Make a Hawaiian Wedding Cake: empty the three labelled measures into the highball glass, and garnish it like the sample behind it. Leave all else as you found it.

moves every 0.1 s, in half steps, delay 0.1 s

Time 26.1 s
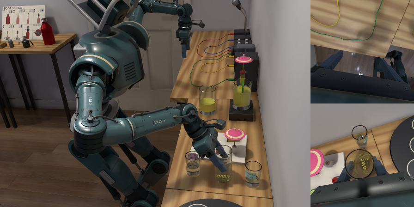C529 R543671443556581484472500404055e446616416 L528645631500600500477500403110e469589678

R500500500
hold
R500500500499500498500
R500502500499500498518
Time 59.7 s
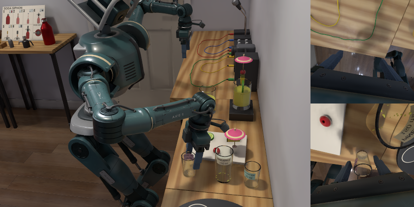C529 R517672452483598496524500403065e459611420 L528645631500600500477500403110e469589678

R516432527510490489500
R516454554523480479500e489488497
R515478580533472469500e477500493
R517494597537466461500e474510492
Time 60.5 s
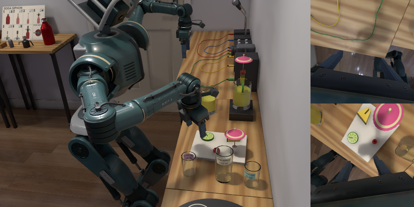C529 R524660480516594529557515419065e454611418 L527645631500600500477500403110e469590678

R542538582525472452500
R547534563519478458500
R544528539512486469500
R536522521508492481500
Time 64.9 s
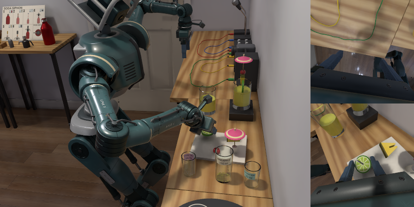C529 R538674501541573555582497442048e459623420 L527644631500600500477500403110e469590678

R516460551484452458500
R515460552482448455500e533490513
R514460550481448453500
R513460548482448450500
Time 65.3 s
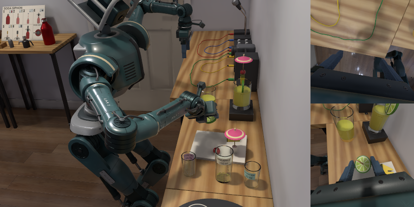C529 R541665512542567562591464477048e467621424 L528644631500600500477500403110e469589678

R509464546482450450500
R508464544482452448500
R508464544481452446500
R507468543481452446500
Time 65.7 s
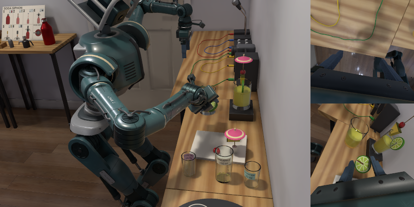C529 R543658521542561567576436511048e471621426 L528645631500600500477500403110e469589678

R505470544481454446500
R504472542482456443500e523496514
R504474542482458443500
R504478542484458442500
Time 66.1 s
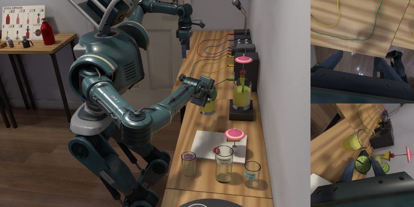C529 R544651530541554573537416541048e476621428 L528645631500600500477500403110e469589678

R504482542484460442500
R502488538485466448500
R502494531488474456500
R502500522491482470500
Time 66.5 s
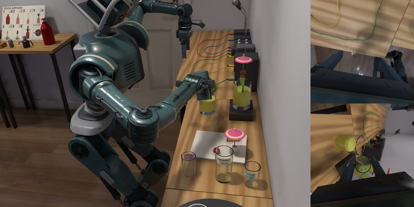C529 R545647538540546579489417554048e481622432 L528645631500600500477500403110e469589678

R501502513495488480500
R500502507
R499502503498498497500
hold
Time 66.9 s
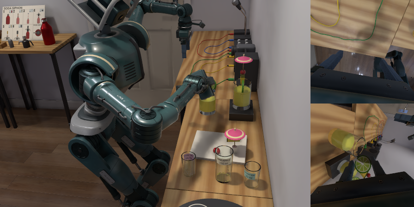C529 R545648542540543581470423556048e482624433 L528645631500600500477500403110e469589678

hold
hold
hold
hold
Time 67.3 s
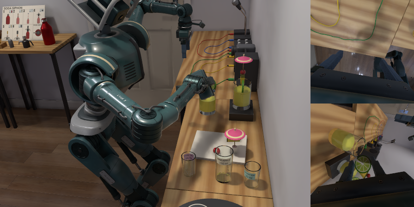C529 R545648542540544581470423557048e482624434 L528645631500600500477500403110e469589678

R504508511496500498500
R511518522492500495500
R509522518
R502522508496502498500e507506508
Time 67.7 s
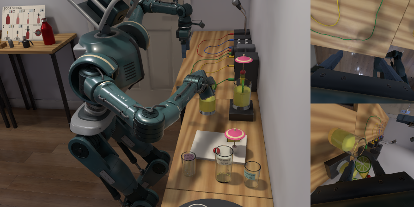C529 R546650545540546579468426559048e485624436 L528645631500600500477500403110e469589678

R498526501e501506502
R498532501500500500500
R502532499
R502526499
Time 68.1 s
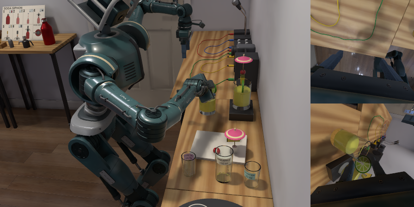C529 R546656545541546579468426560048e485626437 L527645631500600500477500403110e469590678

R499516498
R501508497
hold
R502500499
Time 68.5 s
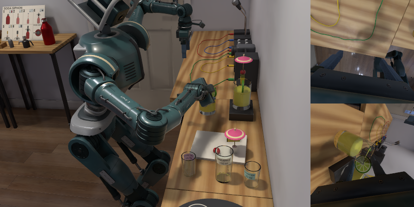C529 R546659545541546579468426560048e485628437 L528645631500600500477500403110e469590678

hold
R500500500
hold
R500500500500500500510
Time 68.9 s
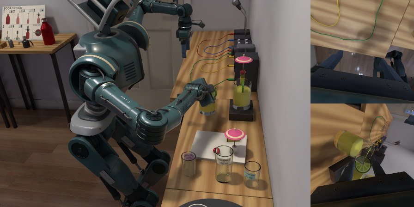C529 R546659545541546579468426560048e485627437 L527645631500600500477500403110e469590678

hold
hold
hold
hold
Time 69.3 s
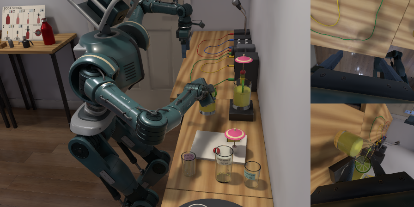C529 R546659545541546579468426560053e485628437 L528645631500600500477500403110e469590678

hold
hold
hold
hold
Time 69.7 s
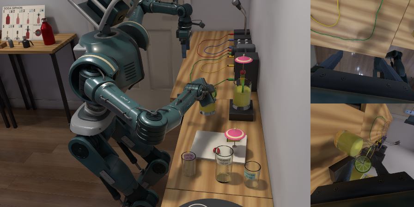C529 R546659545541546579468426560058e485627437 L528645631500600500477500403110e469590678

hold
R492486486500500500511
R484472470
R482456455497502499500
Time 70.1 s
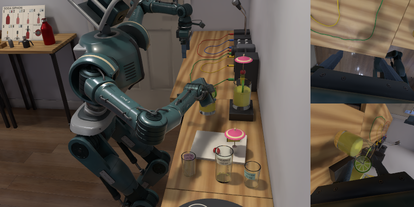C529 R546658544541546579468426560059e484627436 L528645631500600500477500403110e469590678

R485454448492508502500
R502480438478520506500
R518512429464532510500
R528536418456540512500
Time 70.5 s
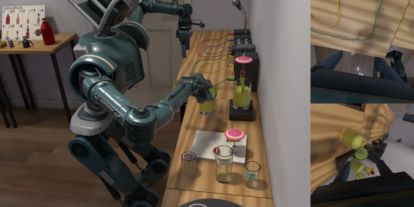C529 R544651531547555569477433570069e478618429 L527644631500600500477500403110e469590678

R531546411452546513500
R531550411451548511500
R530550414450550509500
R525546417450550507500
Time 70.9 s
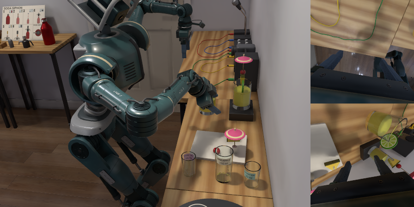C529 R549659516557575534504456590069e480615431 L527644631500600500477500403110e469590678

R520540425452548506500
R514530442458542504500e548488546
R508520458465534504500e546486545
R502508476476524503500
